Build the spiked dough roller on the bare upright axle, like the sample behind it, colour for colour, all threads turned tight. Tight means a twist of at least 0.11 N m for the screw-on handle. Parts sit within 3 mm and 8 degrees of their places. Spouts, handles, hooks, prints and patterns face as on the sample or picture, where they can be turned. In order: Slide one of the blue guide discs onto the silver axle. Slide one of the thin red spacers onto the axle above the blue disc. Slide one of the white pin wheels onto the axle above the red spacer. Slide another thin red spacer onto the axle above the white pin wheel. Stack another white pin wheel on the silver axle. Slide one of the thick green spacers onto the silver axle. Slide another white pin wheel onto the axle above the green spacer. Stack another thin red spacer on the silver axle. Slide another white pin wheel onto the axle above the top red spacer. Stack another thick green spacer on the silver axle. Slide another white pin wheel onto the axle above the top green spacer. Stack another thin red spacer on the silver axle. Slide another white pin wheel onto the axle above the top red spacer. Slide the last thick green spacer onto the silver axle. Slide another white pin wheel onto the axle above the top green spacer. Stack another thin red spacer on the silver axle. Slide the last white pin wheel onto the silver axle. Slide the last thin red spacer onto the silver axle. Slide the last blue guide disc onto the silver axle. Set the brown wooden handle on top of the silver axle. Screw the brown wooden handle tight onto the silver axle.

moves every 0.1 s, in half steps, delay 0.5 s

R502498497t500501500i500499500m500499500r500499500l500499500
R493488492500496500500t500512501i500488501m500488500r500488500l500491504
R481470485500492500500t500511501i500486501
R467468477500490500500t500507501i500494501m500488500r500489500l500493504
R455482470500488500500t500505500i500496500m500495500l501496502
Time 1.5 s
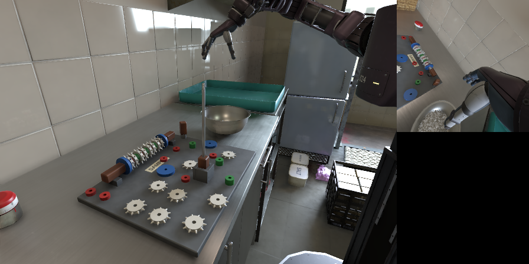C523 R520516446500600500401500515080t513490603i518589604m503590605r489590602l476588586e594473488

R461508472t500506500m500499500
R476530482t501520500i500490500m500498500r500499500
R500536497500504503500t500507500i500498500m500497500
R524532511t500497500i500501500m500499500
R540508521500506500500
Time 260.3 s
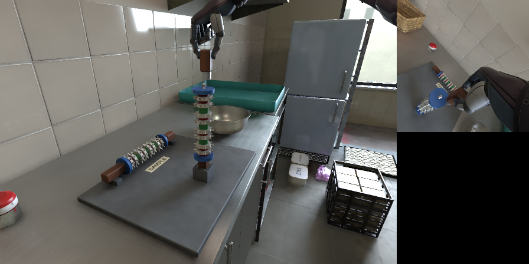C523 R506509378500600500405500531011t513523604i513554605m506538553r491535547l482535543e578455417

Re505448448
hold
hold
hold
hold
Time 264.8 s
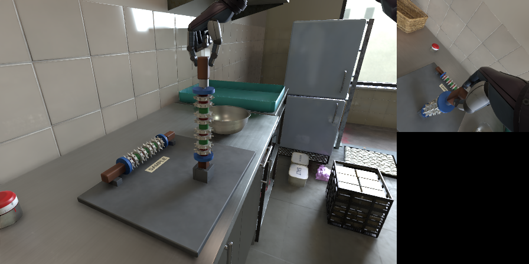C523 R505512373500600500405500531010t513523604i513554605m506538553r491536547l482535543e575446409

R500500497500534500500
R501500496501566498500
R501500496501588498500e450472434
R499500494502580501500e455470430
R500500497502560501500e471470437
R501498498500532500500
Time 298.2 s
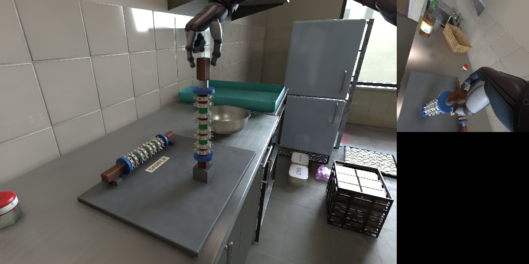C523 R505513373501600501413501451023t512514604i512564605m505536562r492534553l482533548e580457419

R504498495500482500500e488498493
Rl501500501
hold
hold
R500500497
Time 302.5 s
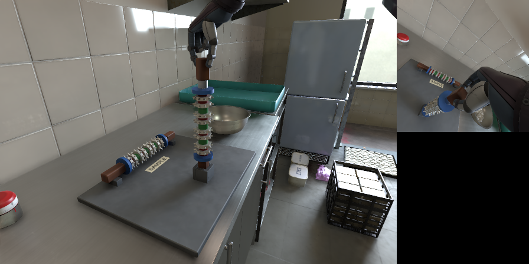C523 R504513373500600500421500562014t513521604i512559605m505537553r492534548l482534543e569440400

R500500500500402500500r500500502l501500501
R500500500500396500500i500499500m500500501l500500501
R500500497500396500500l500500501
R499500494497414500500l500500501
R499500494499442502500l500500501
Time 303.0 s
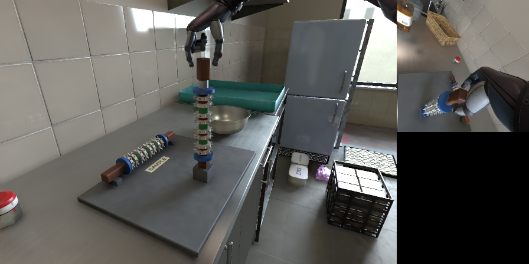C523 R505513373500600501404501473024t512514604i512565605m505536560r492534553l482533547e580454418

R502500497500470500500l501500501
hold
R502498497
R501500496502500501500l500500501
hold
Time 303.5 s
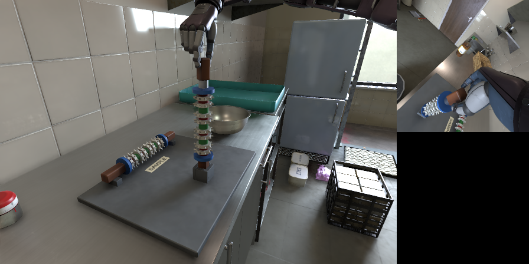C523 R504513373500600500457500410023t513514604i512564605m505536562r492534555l482533549e572471421

hold
hold
hold
R501498498
R503500500
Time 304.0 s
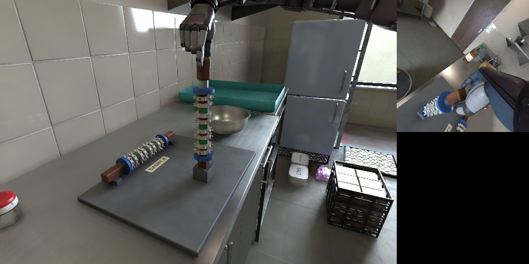C523 R505513373500600500470500405023t513514604i512564605m505536562r492534555l482533550e570473420

hold
hold
Rt500501500i500499500
R501498496500506500500t500505500i500495500
R501498496500514500500
R500498497500528500500t500505500i500495500e521482506
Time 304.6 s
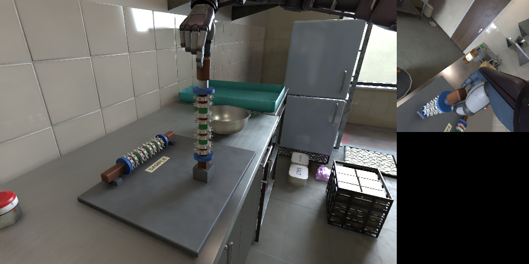C523 R505513373500600500470500405023t513514604i512564605m505536562r492534555l482533550e570473420

R501498498500544500500t500501500i500499500
R502498497502566501500t500504499i501495499l500500499
R504500495502584501500t501510498i502490498m500500498r500500498l500500498
R501498496500592500500t501512497i502488497m500500497l501500498
R501498496498594499500r500500497l501500498e520432480
R501498496500594500500t501509498i500491498m500500497l501500498
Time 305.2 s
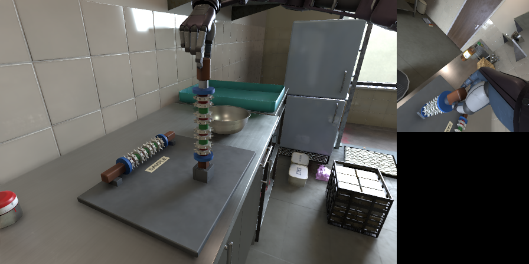C523 R504513373500600500460500408018t513518605i512560605m505536562r492534555l482533550e572472421

R501498496500596500500m500500497r500500498
R500498497499596502500t502509498i501490498r500500498l500500498
R500498497499596502500t502511498m500500497r500500498l500500498e464454449
R500498497502596501500
R498498496502594501500i501490497m500500498r500500498l500500498
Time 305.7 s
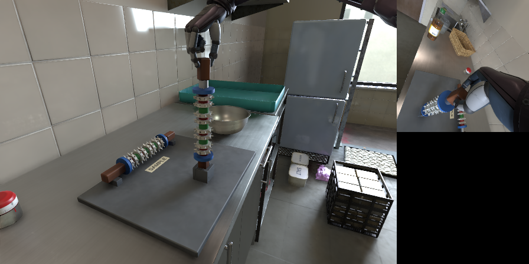C523 R505513373501600500410501457010t512523604i514555604m505536560r492534553l483533548e580460420

R498498496500578500500
R500498497500558500500i501489497m500501498r500501498l500501499e468474450
R501498498500532500500
R502498497500512500500
hold
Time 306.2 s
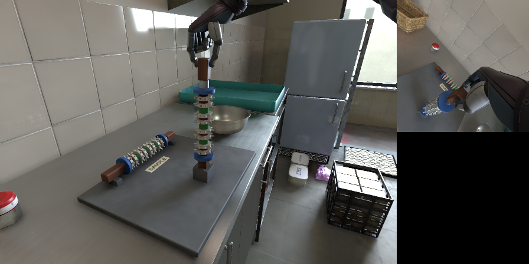C523 R505513373500600500408500538010t512523604i514555605m506536555r492533550l482533545e573446408

Rr499501499l500501499
Rt502508498i501492498
R501500496500492500500t500503499i500497499r500500499l500500499
R501500496500480500500t500499500i500501500r501499501l500499501
R501500496500446500500t500497500i500503500e532512537
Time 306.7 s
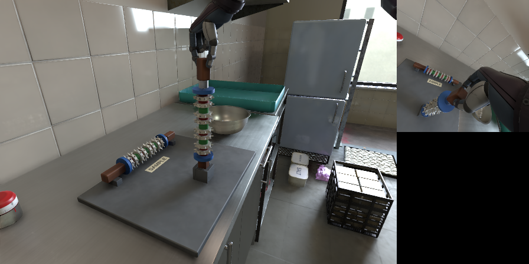C523 R505513373500600500433500574011t512523604i513555605m506537553r492534548l482534544e566441399

R501500498500410500500t500495500i500505500
R503498500500390500500t500492500i500508500m500499504r500500502l500500502e562540573
R503498500500386500500i500508500m500500505r499501504l500500503
R500500497500392500500t500497500i500505500m500500505r499500504
R498500496499402502500i499500500m500500505r500499503l501498503
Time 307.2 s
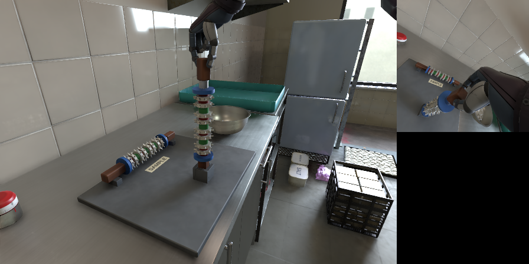C523 R505513373500600500428500569012t513522604i513556605m506537553r492534547l482534543e567442400

R498500496499406502500i500498500m500500504r500499503l501499502
R500500497500404500500m500500503r500500502l501499502
R501500498500402500500m500500502
R500500497500396500500r500500501l500500501
R500500497500396500500r500500501
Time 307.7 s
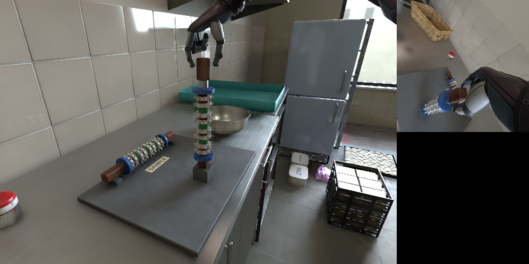C523 R505513373501600501401501487025t513514604i513566605m506537557r492534552l482534547e579452416

R499500494500414500500e449528481
R501500496500444500500
R502498497500472500500l500500501
hold
hold
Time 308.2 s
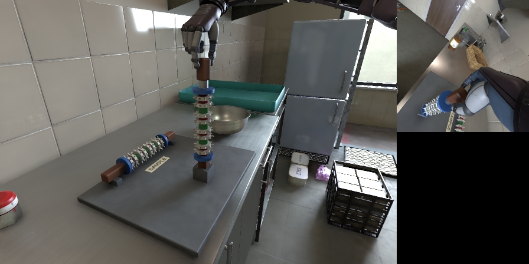C523 R505513374500600500445501416023t513514604i513564605m506537562r492534555l482532549e575469421

hold
R501500496502506501500t500505500i500495500
R501500496502514501500
R502498497500528500500
R502498497500546500500t500501500i500499500
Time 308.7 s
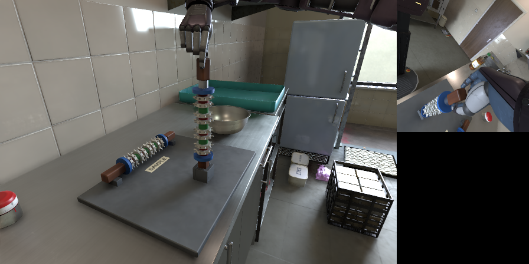C523 R505513373500600500487500401023t513514604i513564605m506537562r492533555l482532550e567473418

R502500497502574501500t500505499i500494499m500500499r500500499l500501499e548470517
R501498496502598501500t501508498i501491498m500500497r500500497l501500498
R502496494499602502500t501509498i501490498l501500498e550432498
R502498494499598502500t501509498i501492498m500500497l501500498
R501498496500596500500t501509498i501492498m500500497r500500498l501500498e519414466
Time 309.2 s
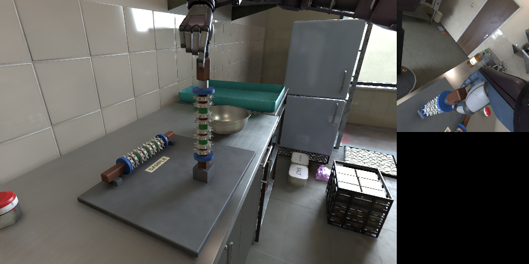C523 R504513373500600500477500403019t513517604i513561605m506537562r492534555l482532550e569472419

R501498496498594499500r500500498l500500498e502442468
R500498497500596500500t501509498i501491498m500500497r500500498l500500498e484466472
R498498499499602502500r500500498l500500498
R498498499500612503500t502510498m500500498r500500498
R498498496502616501500i501490497m500500498r500500498l500500498e438448419
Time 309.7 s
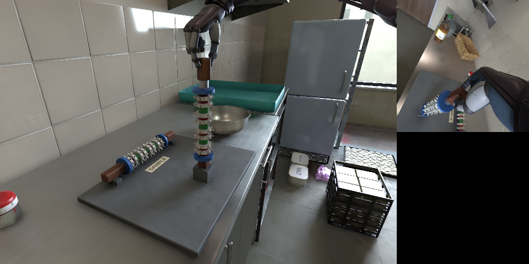C523 R505513373500600501415500447011t513522603i513555605m506537559r492533553l483533548e580459420

R499498494500610500500e438448407
R498498496500586500500e454460419
R501498498500560500500m500501499r499501499l500501499e471470437
R503498500500530500500
R503498500500512500500
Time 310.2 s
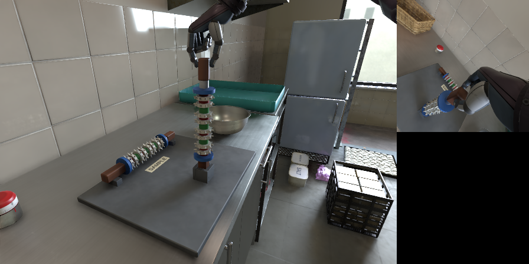C523 R505513374500600500405500532011t512523604i514555605m506537555r492533550l482533545e574447410

hold
R501498496m500500499r500501499l500501500
hold
hold
R501498496
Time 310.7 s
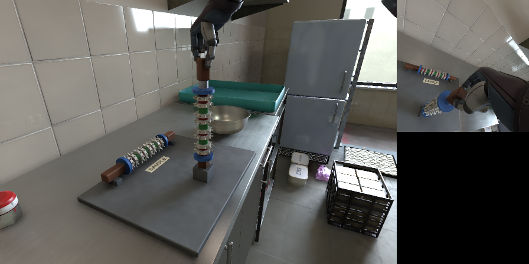C523 R505513373500600500446500584011t513523604i513555605m506538553r492534548l482534543e564438393

R499498494
hold
R501498496
hold
Ri501491498r500501500
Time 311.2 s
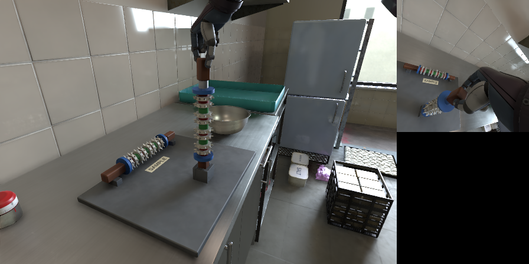C523 R505513373500600500447500584011t513523604i513555605m506538552r491535547l482535543e564438392

R502498497502496501500t501505499i501496499
R501498496502488501500t500499500i500501500r500499500
R500500497500460500500t500497500i500502500r500499500
R500500497498424499500t500495500i500504500
R503500500500398500500t500493500i500506500m500499503r500500502l500500501e556544591
R503498500500388500500i500506500m500499505r500500503
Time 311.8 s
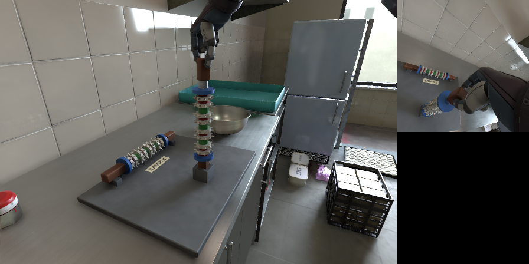C523 R504513373500600500446500584011t513523604i513555605m506538552r492535547l482535543e564438392

R503498500500392500500m500500506l500498504
R500500497500398500500m500500505r500499505l500499503
R499500494500400500500m500500505
R498498496500402500500i499500500r500500504l501500501e511588551
R498498499499402502500r500500502l501500501e492612547
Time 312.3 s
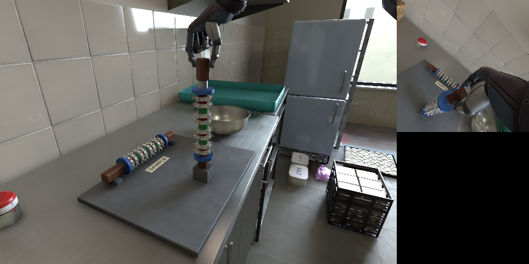C523 R505513373500600500409500541020t513517604i513561605m506537554r492534548l482535544e571442404

R502502501500396500500l500500501
R500502500500394500500r500500501l500500501
R499500494499412502500l500500501
R501498493499436502500l500500501e467516487
R502498494502468501500l500500501
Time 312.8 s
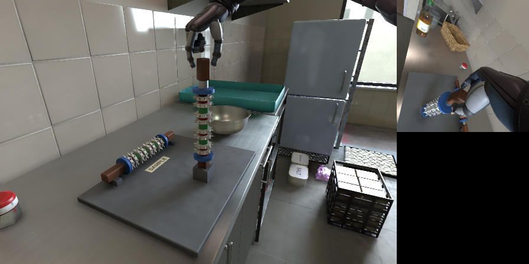C523 R505513373501600500411501455023t513514604i513564605m506537561r492534554l482533547e580458419

R502498497502488501500
hold
Rl501500501
Rm500500501
hold
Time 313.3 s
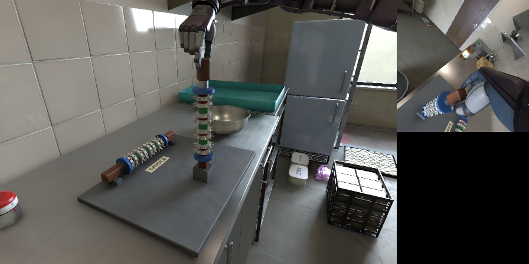C523 R504513373500600499465500406023t513514604i512564605m506537562r492534555l482533549e571474421

hold
R502500497
hold
R501500498
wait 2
R501500496500506500500t499510500i500495500
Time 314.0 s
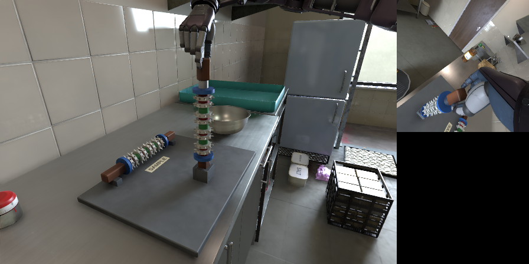C523 R504513373500600500467500406023t513514604i512564605m506537563r492534556l482533550e571474421

R501498496500514500500
R502498497500528500500t499504500i500495500
R502498497500544500500t500499500i501497500
R502498497502570501500t501503499i501493498m500500498r500500499l500500499e537466508
R501500496503592500500t502511498i502488497m500500497r500500497l500500498
R501498496500602500500t501512498
R501498496499602502500i501491498m500500497l500500498e518434481
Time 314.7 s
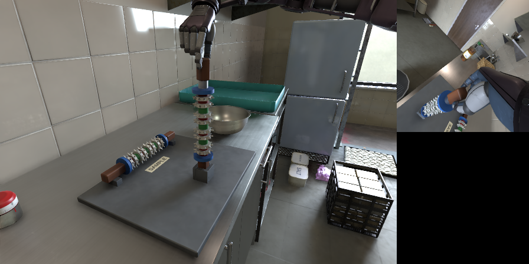C523 R504513373500600500462500407017t512519604i512562605m506537563r492534556l482533550e571473421

R501498496499600502500m500500497r500500498l500500498
R501498496500604500500t502509498i501490498r500500498
R500498497500610500500t502510498m500500497r500500498l501500498
R497498498500612503500r500500498e445450437
R497498498500600503500e448442424
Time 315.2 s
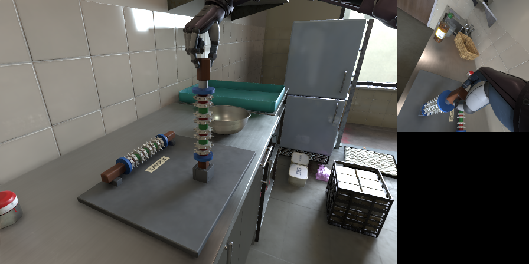C523 R505513373501600501414501449011t513523604i513555604m506537560r492534553l482533548e579464422

R500498497500576500500t502511497m500500498r500500498l500500498e460448428
R502498497500548500500
R501498498t502509498i501492498m500500498r500501498e490484474
R501500498500506500500t501504499i500495499m500501499l500501499
R501498498t501503499i500496499m500501500l500501500
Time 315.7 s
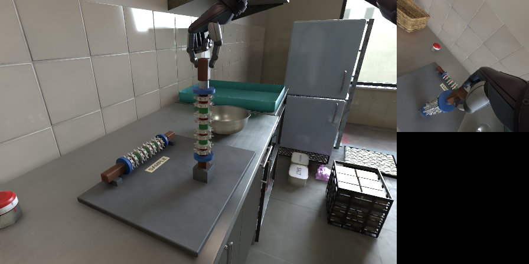C523 R505513373500600500408500538010t512523604i513555605m506537556r492534551l483533546e572450411

Rm500500502r499501501l500501501
R501498496501498498500t501503500i500498500m500500501r500501501l500500501
R501500496501492498500t500501500i500499500m500500499r500499500l500499500
R501500496500472500500t500499500i500502500r500499499
R501500498500432500500t500497500i500504500m500500499l500500499
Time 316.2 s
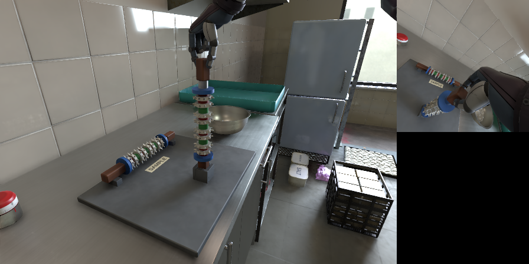C523 R504513373500600500429500570011t512523604i513556605m506537553r492534548l482534544e567442400

R501500498500400500500t500493500i500507500m500499501r500500501l500500501e557536570
R503500500500390500500t500493500i500507500m500499505r500500503l501499502
R501500498500390500500t500495500l501499504
R498498496500396500500t500498500i500501500m499500505r500500505
R498498496500400500500m499500505
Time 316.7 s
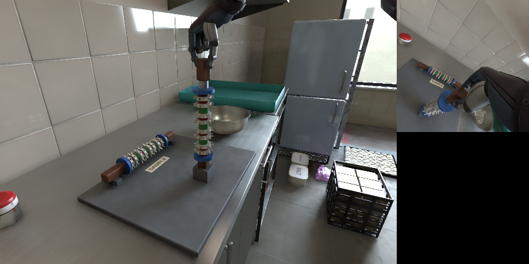C523 R504513373500600500423500564013t512521604i513557605m506538553r492534548l482534544e568443402

R500500497500402500500l500500501
R500500497500400500500r500500502l500500501
R500500497500396500500l500500501
R500500497500392500500l500500502
R501500496497402500500e443538482
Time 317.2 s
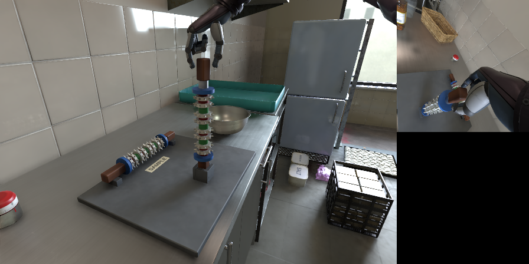C523 R505513373501600501402501478024t512514604i512565605m506536558r492534552l482533547e580454417

R501500496497426500500
R501498496500456500500
hold
hold
R502500497502500501500
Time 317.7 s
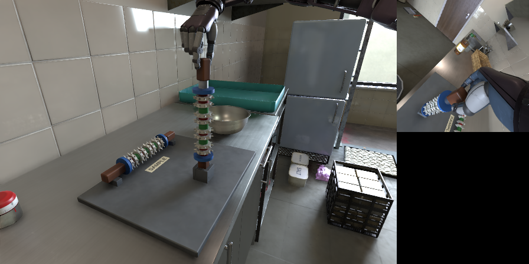C523 R505513373500600501457501410023t512514604i513564605m505536562r492534555l482533549e572471421

hold
Rt500501500i500499500
R500498497500504500500t500505500i500495500
R501498498500510500500
R502500497500522500500t500505500i500495500
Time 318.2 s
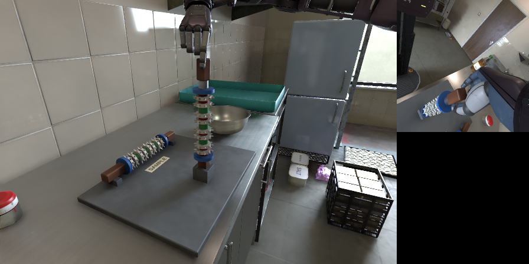C523 R504513373500600500492500400023t512514604i513564605m505536562r492534555l482533550e565474418

R502500497502536501500t500501500i500499500
R502498497502562501500t501504499i501495499r500500499l500500499e544478519
R502498497500590500500t501506499i501494499m500500498r500500498l500500498
R502498497500602500500t501507499i501493499m500500497r500500497l501500498e555448510
R501498496499602502500t500506499i500494499l501500498e543428493
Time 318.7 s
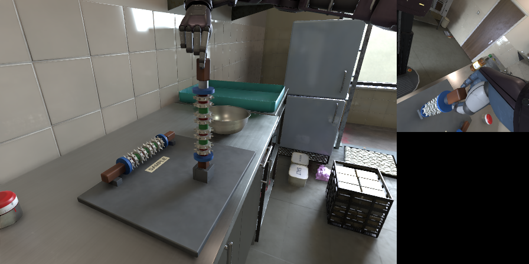C523 R504513373500600500489500401019t512517605i513561605m505536562r492534555l482533550e566474418

R501498493499596502500t500506498i500493498m500500497r500500498l501501498
R501498493500594500500t501507498i501492498r500500498
R501498496500592500500t502508498i501491498m500500497r500500498l500500498e495452471
R500498497500600500500i501492498r500500498l500500498
R498498499499608502500t502510498i501491498m500500497r500500498
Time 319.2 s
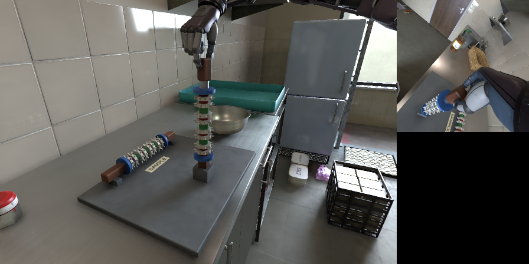C523 R505513374500600501434501425012t513522604i513556605m505536560r492534554l482533548e577467422

R498498499500614503500r500500498l500500498
R498498496502614501500i501490498r500501498l500501498e437456421
R498498496500598500500i501489497m500501499e445456417
R500498497500572500500e462462428
R501498498500542500500
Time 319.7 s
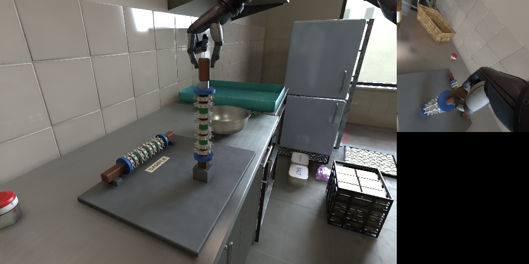C523 R505513373501600501400501500010t512522604i513555605m505536556r492533551l482533545e578451414

Rt501511498i501490497m500501499r499501499l500501500
hold
hold
R501498496
R501498496503496500500t501505499i501495499
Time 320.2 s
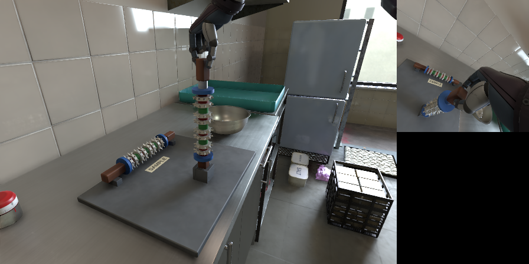C523 R504513373500600500436500577010t512523604i513555605m505537554r492534548l482534543e565440397

R501498496503490500500t500500499i501500500
R501500496500464500500t500498500i500502500e520502523
R501500496498424499500t500496500i500504500
R502500497498396499500t500492500i500508500m500499502r500500501l500500501e557548593
R503500500500386500500i500508500m500500505r501498503l501497503
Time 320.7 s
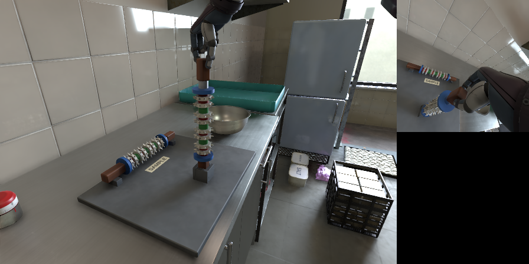C523 R505513373500600500442500581011t512523604i513555605m505538553r491535547l482535543e564439395

R502500501499388502500t500496500i499505500m500500505r500499505l500499503
R500498497499396502500m500500505l501498503
R499498494500402500500m500500504r500500502l500499504
R498498496500404500500i500499500m500499504r500500502
R498500499500402500500l500500502
